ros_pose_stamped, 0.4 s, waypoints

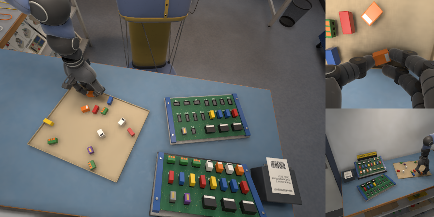R 595 -312 36, 1 -1 -100, -49 -87 0, 16, tips 0 -19 174, 15 23 178, -15 15 175. Camera 986 -111 657, -42 13 -90, 12 99 9
pose: {position: {x: 0.5945, y: -0.3124, z: 0.0361}, orientation: {x: 0.967, y: -0.253, z: 0.004, w: 0.002}}
gripper: {position: 0.0158}
thumb: {thumb_x: 0.0000, thumb_y: -0.0191, thumb_z: 0.1744}
index: {index_x: 0.0152, index_y: 0.0234, index_z: 0.1777}
middle: {middle_x: -0.0152, middle_y: 0.0149, middle_z: 0.1751}

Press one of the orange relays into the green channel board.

pose: {position: {x: 0.5948, y: -0.3121, z: 0.0444}, orientation: {x: 0.967, y: -0.253, z: 0.004, w: 0.002}}
gripper: {position: 0.0000}
thumb: {thumb_x: 0.0000, thumb_y: -0.0041, thumb_z: 0.1694}
index: {index_x: 0.0152, index_y: 0.0039, index_z: 0.1712}
middle: {middle_x: -0.0152, middle_y: 0.0068, middle_z: 0.1729}
